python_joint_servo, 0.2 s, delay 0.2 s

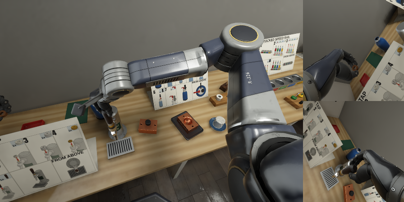R joints 18 104 -93 103 71 -63 61, 449 55 317, -1 0 -100, 84 54 -1, 23, tips 12 27 124, 24 64 125, 6 66 125, -10 42 56, -22 42 51. L joints 68 55 -39 109 59 -89 -18, 492 364 377, 32 12 -94, -89 39 -25, 14, tips 14 -30 125, 24 -60 125, 6 -60 125, -10 -43 56, -22 -42 51. Torso joints 667. Base. Head -17 49. Camera 108 -21 726, 63 -20 -75, -30 -95 0
right.servo_j([0.316, 1.811, -1.617, 1.805, 1.243, -1.103, 1.057])
right.gripper.move(0.023)
right.move_thumb(0.012, 0.027, 0.124)
right.move_index(0.024, 0.064, 0.125)
right.move_middle(0.006, 0.066, 0.125)
right.move_ring(-0.010, 0.042, 0.056)
right.move_little(-0.022, 0.042, 0.051)
left.servo_j([1.184, 0.965, -0.674, 1.903, 1.032, -1.559, -0.322])
left.gripper.move(0.014)
left.move_thumb(0.014, -0.030, 0.125)
left.move_index(0.024, -0.060, 0.125)
left.move_middle(0.006, -0.060, 0.125)
left.move_ring(-0.010, -0.043, 0.056)
left.move_little(-0.022, -0.042, 0.051)
torso.move(0.667)
base.move(0.000, 0.000, 0.000)
head.move(-0.302, 0.849)

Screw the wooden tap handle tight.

right.servo_j([0.097, 1.804, -1.629, 1.739, 1.143, -1.534, 1.679])
right.gripper.move(0.006)
right.move_thumb(0.021, 0.057, 0.113)
right.move_index(0.021, 0.049, 0.120)
right.move_middle(0.006, 0.052, 0.119)
right.move_ring(-0.010, 0.044, 0.055)
right.move_little(-0.021, 0.041, 0.052)
left.servo_j([1.184, 0.964, -0.675, 1.907, 1.030, -1.559, -0.319])
left.gripper.move(0.000)
left.move_thumb(0.015, -0.041, 0.122)
left.move_index(0.022, -0.054, 0.123)
left.move_middle(0.006, -0.056, 0.124)
left.move_ring(-0.011, -0.043, 0.055)
left.move_little(-0.021, -0.041, 0.052)
torso.move(0.668)
head.move(-0.299, 0.848)
